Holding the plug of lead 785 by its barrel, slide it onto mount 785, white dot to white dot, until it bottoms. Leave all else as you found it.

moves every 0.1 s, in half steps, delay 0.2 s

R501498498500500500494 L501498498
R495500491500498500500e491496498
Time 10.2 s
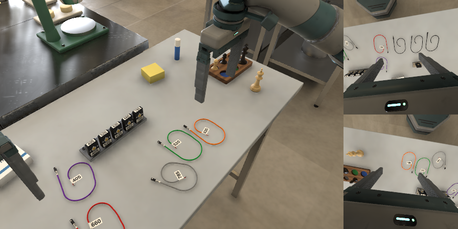C547 R530606377500600500433500426128e608574373 L436595283500600500433500426128e450563206

R487504479500496500480e491486498
R469512456500492500500e481472495 Le502502507
R451522434500486500482e466460490 L503498497
R435528412500482500500e453448485
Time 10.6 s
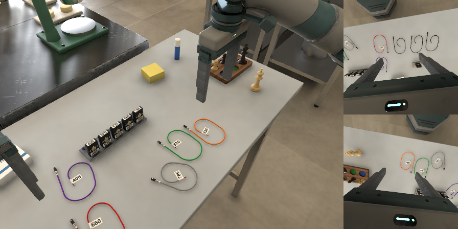C547 R529607375500600500434500425107e608573373 L436595283500600500433500426128e450563206

R427532400500480500482e440456479
R423534395499480502500
R422536394499478502483
R419536394499478502500 L501498498
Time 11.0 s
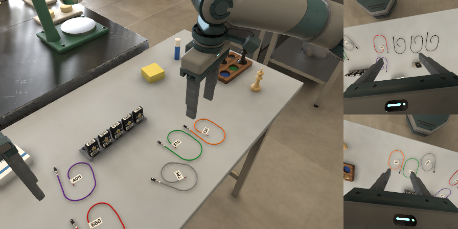C547 R518612361501600500442501419071e601565371 L436595283500600500433500426128e450563206

R419536394499478502486
R424538398499478502500
R430542403500480503493e416520454
R440546416502484501500
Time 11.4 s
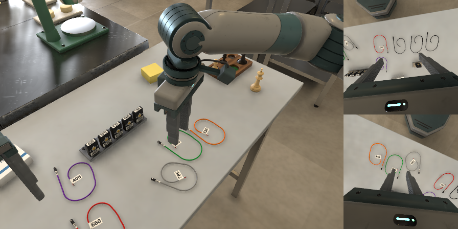C547 R504619343501600500453500412040e586567365 L436595283500600500433500426128e450563206

R451550431502486501497
R464546449499490502500
R477538468499492502500
R488524483
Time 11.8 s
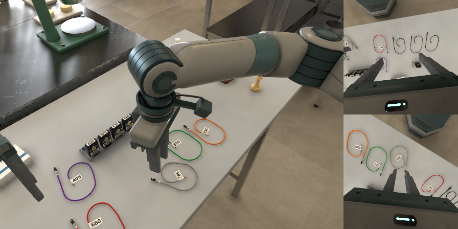C547 R493627329501600501462501408030e574570358 L436595283500600500433500426128e450563206

hold
hold
hold
hold
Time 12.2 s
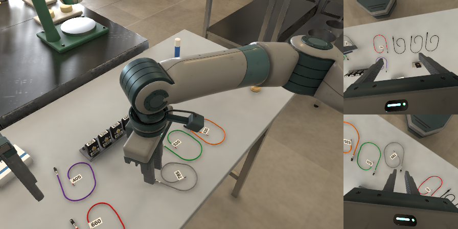C547 R491631326500600500464500407030e570573356 L436595283500600500433500426128e450563206

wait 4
R504498498
R506496499
hold
hold
hold
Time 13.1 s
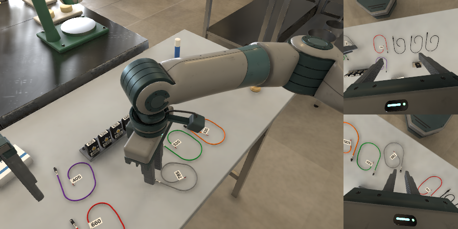C547 R491631326500600500464500407030e570573356 L436595283500600500433500426128e450563206

R501500498500500500492
R501506498
R501516498500500500484
R502526501
R502532501
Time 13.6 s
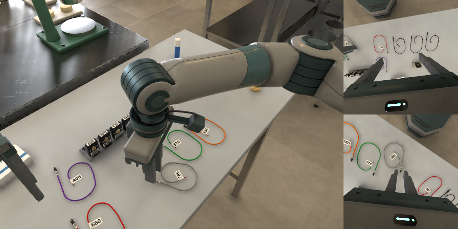C547 R491632326500600500464500407013e570573356 L436595283500600500433500426128e450563206

R504530501
R507522498
R512514495
R515508494
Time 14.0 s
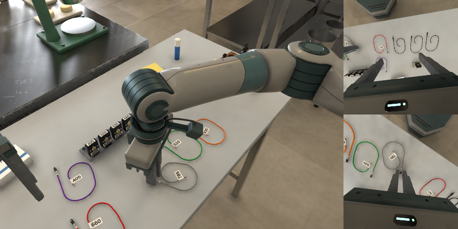C547 R491637326500600500464500407014e571576356 L436595283500600500433500426128e450563206

R515506494
hold
hold
R506506499
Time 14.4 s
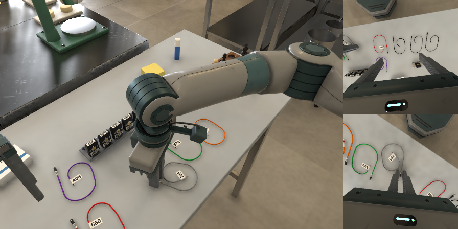C547 R493638325500600500464500407014e572577357 L436595283500600500433500426128e450563206

R506506499500500500486
hold
hold
hold
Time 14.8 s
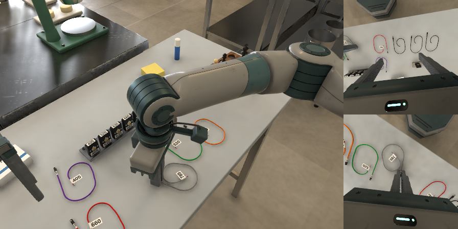C547 R493638325500600501464501407005e572578357 L436595283500600500433500426128e450563206

hold
hold
R504490498
R504472498497502500500
R503436500
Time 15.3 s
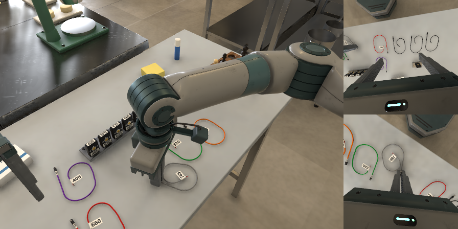C547 R493638325500600501464501407005e572578357 L436595283500600500433500426128e450563206

R503402503e494442498 Le501498506
R503376503500502500500
R503366503501504498500
R502366507501506498500e497400487
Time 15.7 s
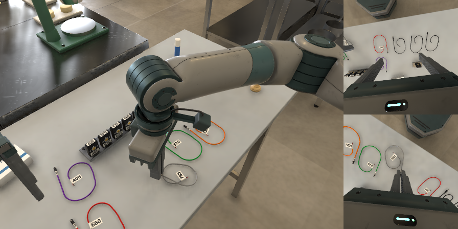C547 R493627325499600500463499407005e572573357 L436595283500600500433500426128e450563206

R500368518500508500500e501392486
R499378538500512500500e510388485
R499392561500516500500e511410486
R497422588500518500500
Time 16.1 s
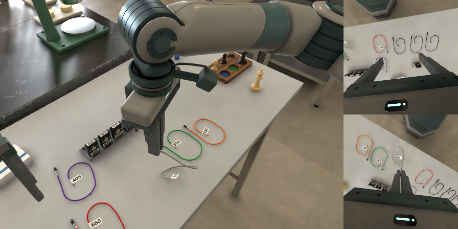C547 R493605327500600500460500408005e572557355 L436595283500600500433500426128e450563206

R495454610500520500500
R494492620502520501500
R494524617502520501500
R497560598502520501500
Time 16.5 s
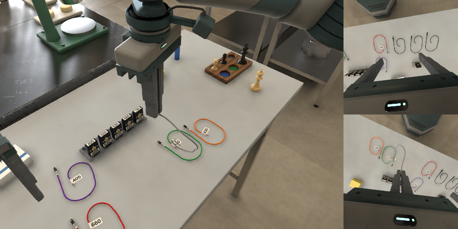C547 R492592342500600499451499413005e574545354 L436595283500600500433500426128e450563206

R499588577502520501500
R499612551503520500500e504558514
R500624531503518500500
R498626519502514501500
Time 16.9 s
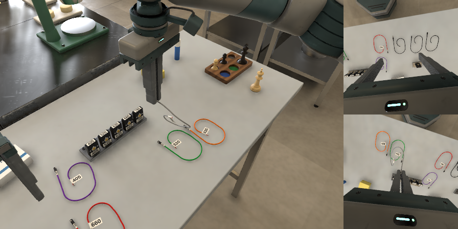C547 R491603358500600499441499420005e575550356 L436595283500600500433500426128e450563206

R494616513502512501500
R489592517
R482564519 L503498500
R479534519
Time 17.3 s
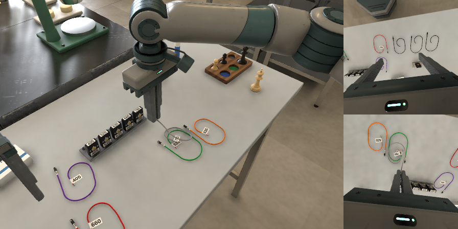C547 R490624362500600500434500425005e575561358 L436595283500600500433500426128e450563206

R482516516
R487504513
R492498509
R496496505
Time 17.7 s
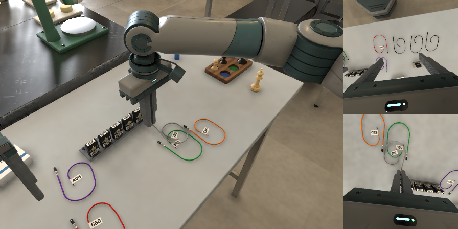C547 R486630366500600500433500426005e572566356 L436595283500600500433500426128e450563206

hold
R500498500
hold
hold
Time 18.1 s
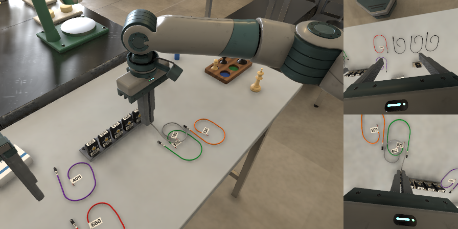C547 R485630367500600500433500426005e570566355 L436595283500600500433500426128e450563206

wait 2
R503498500
R502498501
R499498504
R496498505
R495498506
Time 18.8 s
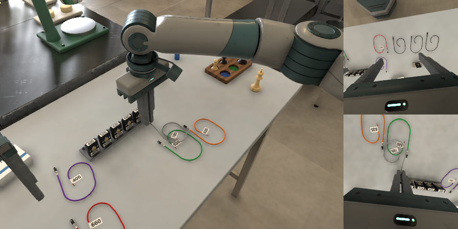C547 R485630367500600500433500426005e570566355 L436595283500600500433500426128e450563206

R496498505
R496498505
R496498505
R496498505
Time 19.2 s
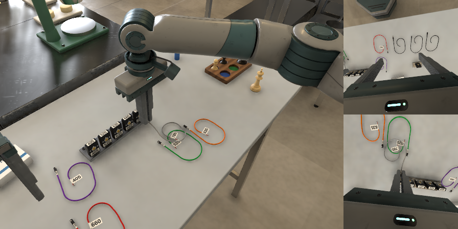C547 R484630368500600500433500426005e568566354 L436595283500600500433500426128e450563206

hold
R500498503
hold
hold
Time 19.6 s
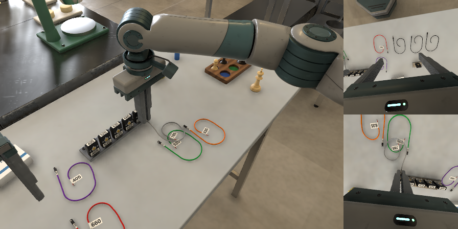C547 R483630368500600500433500425005e567566353 L436595283500600500433500426128e450563206

hold
R502498501
R500498503
R497498503
R496498505
